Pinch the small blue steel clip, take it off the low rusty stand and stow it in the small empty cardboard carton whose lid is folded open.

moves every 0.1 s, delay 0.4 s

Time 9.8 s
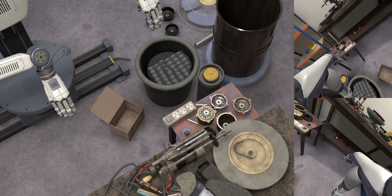C560 R398845447500600500550500414096t515488623i521606624m504606625r487607622l472604602e314776429 L478831535500600500449500586096t515512623i521394624m504394625r487393622l472396602e429754623

hold
B500503495
B500512483
B500525467
B499537451
B498545439
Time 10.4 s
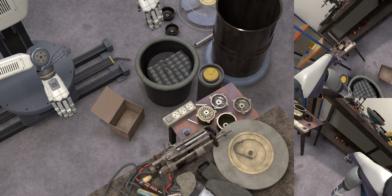C560 R397845447500600500550500413096t515488623i521606624m504606625r487607622l472604602e314776429 L478831534500600500450500586096t515512623i521394624m504394625r487393622l472396602e430754623

B496551431
B493552429
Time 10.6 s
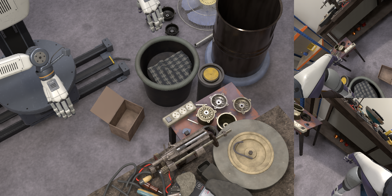C560 R396845446500600500546500411096t515488623i521606624m504606625r487607622l472604602e312776432 L481831529501600500454500589096t515512623i521394624m504394625r487393622l472396602e437754620

B490549433
B489543440
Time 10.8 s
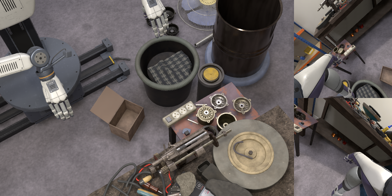C560 R395845445500600500538500408096t515488623i521606624m504606625r487607622l472604602e310776438 L486831520500600500461500592096t515512623i521394624m504394625r487393622l472396602e450754615

B490535449
B492523465
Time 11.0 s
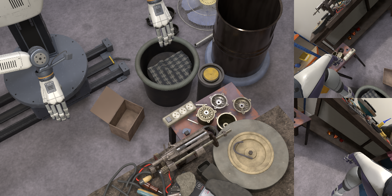C560 R394845444500600500531500405096t515488623i521606624m504606625r487607622l472604602e309776442 L490831512500600500469500595096t515512623i521394624m504394625r487393622l472396602e458754611

B495512481
hold
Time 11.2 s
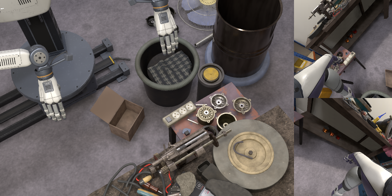C560 R390845445500600500519500402096t515488623i521606624m504606625r487607622l472604602e305776455 L495831501500600500481500598096t515512623i521394624m504394625r487393622l472396602e478754600

hold
hold
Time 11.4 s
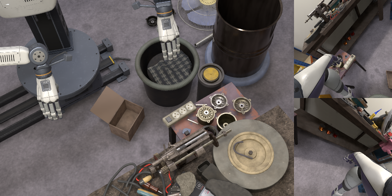C560 R389845445500600500515500401096t515488623i521606624m504606625r487607622l472604602e305776458 L496831496500600500485500599096t515512623i521394624m504394625r487393622l472396602e482754598

hold
hold
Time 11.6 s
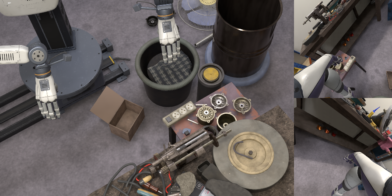C560 R388845446500600500512500401096t515488623i521606624m504606625r487607622l472604602e304776462 L496831494500600500487500599096t515512623i521394624m504394625r487393622l472396602e486754595

R500501500 L500501500
R500505500e500505500 L500505500e500505500
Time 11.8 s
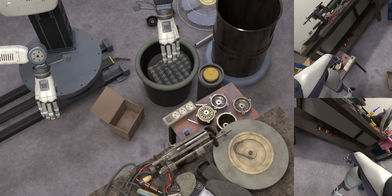C560 R388845445500600500513500401096t515488623i521606624m504606625r487607622l472604602e304776461 L495831494500600500487500599096t515512623i521394624m504394625r487393622l472396602e486754595

R500512500e500512500 L500512500e500512500
R500520500e500519500 L500520500e500519500
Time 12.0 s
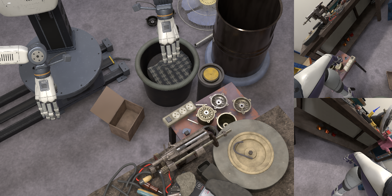C560 R388845445500600500513500401096t515488623i521606624m504606625r487607622l472604602e304776461 L495831494500600500487500599096t515512623i521394624m504394625r487393622l472396602e486754595

R500526500e500524500 L500526500e501523499
R500526500e500524500 L500526500e501522498
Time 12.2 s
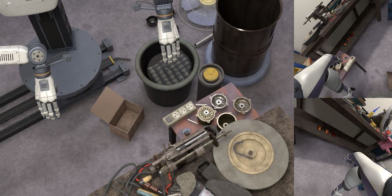C560 R388845445500600500513500401096t515488623i521606624m504606625r487607622l472604602e304777461 L495832494500600500487500599096t515512623i521394624m504394625r487393622l472396602e486754595

R500524500e500523500 L500523500e501521499
R500520500e500520500 L500520500e500519499
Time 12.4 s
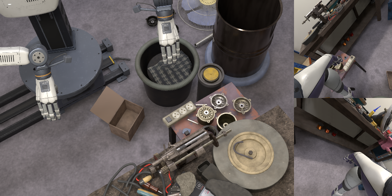C560 R388849445500600500513500401096t515488623i521606624m504606625r487607622l472604602e304780461 L495835494500600500487500599096t515512623i521394624m504394625r487393622l472396602e486758595

R500520500e500520500 L500520500e500520500
R500520500e500520500 L500520500e500520500
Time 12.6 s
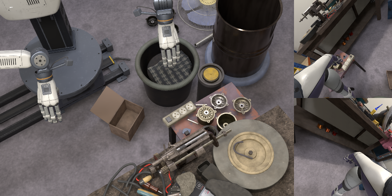C560 R388855445500600500513500401096t515488623i521606624m504606625r487607622l472604602e304785461 L495841494500600500487500599096t515512623i521394624m504394625r487393622l472396602e486763595

R500519500e500519500 L500519500e500520500
R500518500e500518500 L500518500e500519500
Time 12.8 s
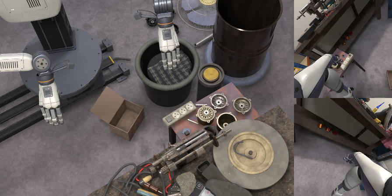C560 R388859445500600500513500401096t515488623i521606624m504606625r487607622l472604602e304789461 L495845494500600500487500599096t515512623i521394624m504394625r487393622l472396602e486766595

R500518500e500518500 L500518500e500519500
R500518500e500518500 L500518500e500519500
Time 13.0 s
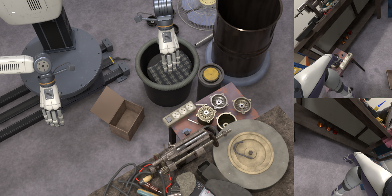C560 R388863445500600500513500401096t515488623i521606624m504606625r487607622l472604602e304793461 L495849494500600500487500599096t515512623i521394624m504394625r487393622l472396602e486770595

R500517500e500518500 L500517500e499519500
R500512500e499515500 L500512500e498518502
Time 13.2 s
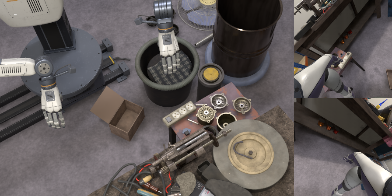C560 R388866445500600500513500401096t515488623i521606624m504606625r487607622l472604602e304797461 L495853494500600500487500599096t515512623i521394624m504394625r487393622l472396602e486774595

hold
hold
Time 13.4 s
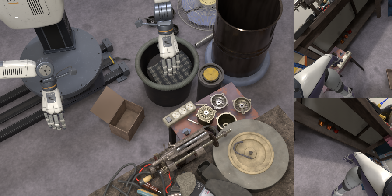C560 R388870445500600500513500401096t515488623i521606624m504606625r487607622l472604602e304801461 L495856494500600500487500599096t515512623i521394624m504394625r487393622l472396602e486778595

hold
hold
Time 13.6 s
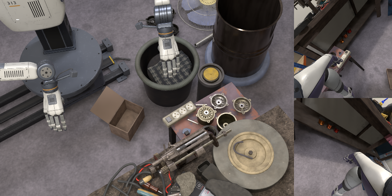C560 R388873445500600500513500401096t515488623i521606624m504606625r487607622l472604602e304804461 L495859494500600500487500599096t515512623i521394624m504394625r487393622l472396602e486781595

hold
hold
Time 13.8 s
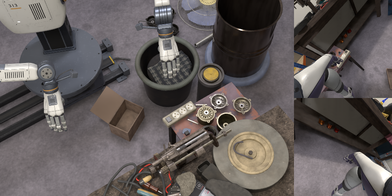C560 R388873445500600500513500401096t515488623i521606624m504606625r487607622l472604602e304804461 L495859494500600500487500599096t515512623i521394624m504394625r487393622l472396602e485782595

Li499500500m500504500
Li498500500m500524497r500516501l500505502
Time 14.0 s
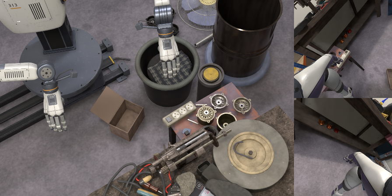C560 R388873445500600500513500401096t515488623i521606624m504606625r487607622l472604602e304804461 L495859494500600500487500599096t515512623i521394624m504394625r487393622l472396602e485782595

Li496500500m501551480r500543492l502529507
Li495500500m502555456r502562465l506558492
Lm502535456r503549448l507559464
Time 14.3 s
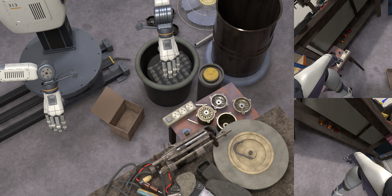C560 R388873445500600500513500401096t515488623i521606624m504606625r487607622l472604602e304804461 L495859494500600500487500599096t515512623i521394624m504394625r487393622l472396602e486782595

Lm501513473r503523457l505534455
Ll501508466
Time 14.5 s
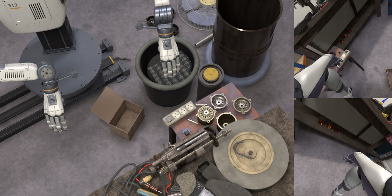C560 R388873445500600500513500401096t515488623i521606624m504606625r487607622l472604602e304804461 L495859494500600500487500599090t515512623i519394624m504420621r487412622l472405606e486782595

Lm500501495r500500495
L500500499t500497501i500503501r500499496l500500494
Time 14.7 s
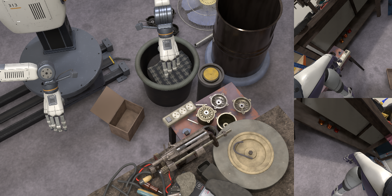C560 R388873445500600500513500401096t515488623i521606624m504606625r487607622l472604602e304804461 L495859494500600500487500599072t515512623i516395624m506454586r489456590l478453595e486782595

L502502492500499500500t500488501i500512501
L505504482500497500500t500489501r500500497
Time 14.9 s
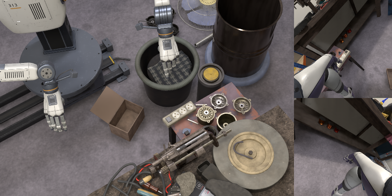C560 R388873445500600500513500401096t515488623i521606624m504606625r487607622l472604602e304804461 L495859494500600500487500599071t515512623i515396624m506456579r490460570l479461565e486782595

L508508470500495500500t500487500i500511499
L511510460500493500500t500489500i500510500
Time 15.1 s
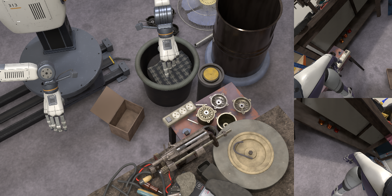C560 R388873445500600500513500401096t515488623i521606624m504606625r487607622l472604602e304804461 L495859494500600500487500599070t515512623i515397625m506456575r490460569l478461561e486782595

L512511454500492500500t500487500i500512500
L513511451500492500500t500487500i500512500
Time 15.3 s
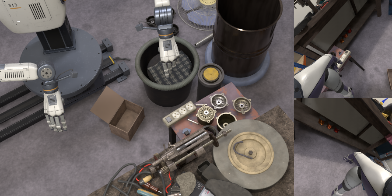C560 R388873445500600500513500401096t515488623i521606624m504606625r487607622l472604602e304804461 L496859493500600500486500599059t515505625i515405626m506456575r490459567l478461560e486783594

L513511450500492500500t500492500i500507500m500500499
L514512449500492499500t499500500i500502500m500500499
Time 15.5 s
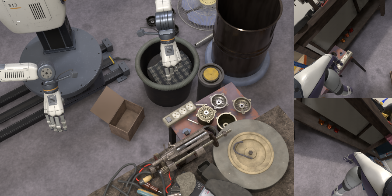C560 R388873445500600500513500401096t515488623i521606624m504606625r487607622l472604602e304804461 L499862484500600500481500598047t515496624i515412625m506456575r490460566l478461559e491788586

L514512450500492499500t500498500i500501500m500501500
L514511449499491499500t500497500m500500501
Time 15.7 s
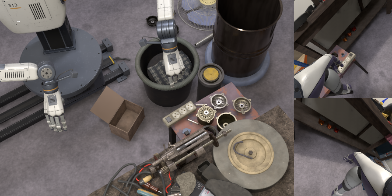C560 R388873445500600500513500401096t515488623i521606624m504606625r487607622l472604602e304804461 L501864475499600500476500597035t515488624i515420626m506456575r490460566l478461559e494795578

L514512449499491499500t501485498i501516497m500500499r500500499l500499499e494536452
L514513450499492499500t500498500i499501500m500499500r499500500l501500500e491530449
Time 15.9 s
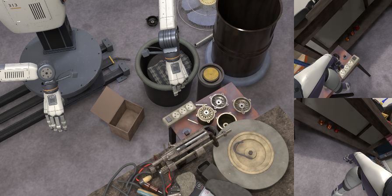C560 R388873445500600500513500401096t515488623i521606624m504606625r487607622l472604602e304804461 L504866465499600501471499596031t515485624i515423626m506456574r490460566l478461559e496804570

L513515453500493499500
L511516457500493499500i499492501m500500501r500500501l500500501
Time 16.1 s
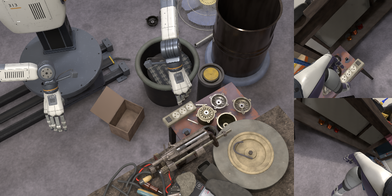C560 R388873445500600500513500401096t515488623i521606624m504606625r487607622l472604602e304804461 L508868455499600500465499594029t515485624i515423625m506457574r490460566l478461559e496812560

L509515466500494499500
L507512477499496499500
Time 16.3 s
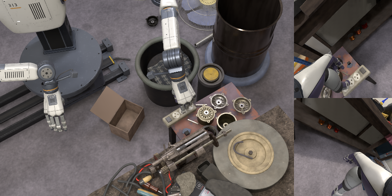C560 R388873445500600500513500401096t515488623i521606624m504606625r487607622l472604602e304804461 L511871446499600500460500592018t515477624i516432624m506456573r490460565l479461559e495818551

L504507488
L502503495
